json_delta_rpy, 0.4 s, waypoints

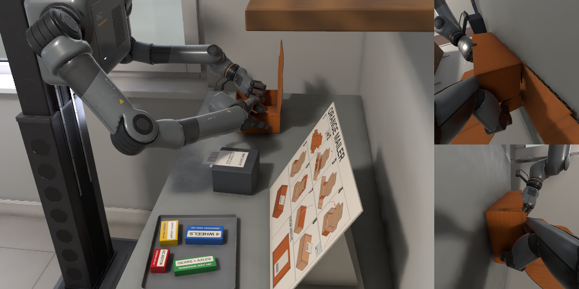R 540 153 36, 73 23 -64, -20 97 11, 9, tips 16 36 122, 25 62 124, 6 60 124, -14 43 56. L 526 360 43, 89 21 -40, -22 98 3, 0, tips 16 -37 107, 24 -52 109, 6 -45 63, -14 -42 56. Base. Camera 674 -1239 778, -18 84 -50, 98 18 -5

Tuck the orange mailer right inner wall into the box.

{"right": {"position": {"x": -1.8, "y": -0.4, "z": -8.0}, "rotation": {"roll": -4.6, "pitch": -1.3, "yaw": -5.0}, "grip": 0.00, "thumb": {"thumb_x": 5.6, "thumb_y": 35.6, "thumb_z": -18.1}, "index": {"index_x": -0.9, "index_y": -16.5, "index_z": -6.3}, "middle": {"middle_x": 0.0, "middle_y": -18.1, "middle_z": -9.4}, "ring": {"ring_x": 0.1, "ring_y": -0.2, "ring_z": 0.4}}, "left": {"position": {"x": 0.0, "y": 1.2, "z": -4.1}, "rotation": {"roll": 0.8, "pitch": 0.4, "yaw": 0.0}, "thumb": {"thumb_x": 5.0, "thumb_y": -21.2, "thumb_z": -12.8}, "index": {"index_x": -2.0, "index_y": 21.3, "index_z": -18.9}, "middle": {"middle_x": 0.0, "middle_y": 0.5, "middle_z": 0.2}, "ring": {"ring_x": 0.1, "ring_y": 0.0, "ring_z": -0.1}}}
